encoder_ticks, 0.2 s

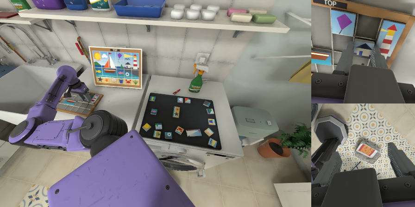R joints 151 -6 -92 82 77 -130 -37, 258 -561 464, 0 0 -100, 0 -100 0, 94. L joints 109 143 81 88 -69 -112 20, 41 732 35, 0 0 -100, 61 -79 0, 37. Torso joints 750. Base. Head 50 52. Camera 98 58 608, 39 47 -79, 77 -64 0
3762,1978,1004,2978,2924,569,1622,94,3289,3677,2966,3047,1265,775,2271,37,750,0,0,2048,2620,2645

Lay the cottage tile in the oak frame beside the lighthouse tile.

3762,1978,1004,2978,2924,569,1622,94,3290,3677,2964,3046,1264,777,2270,47,750,0,0,2048,2618,2645
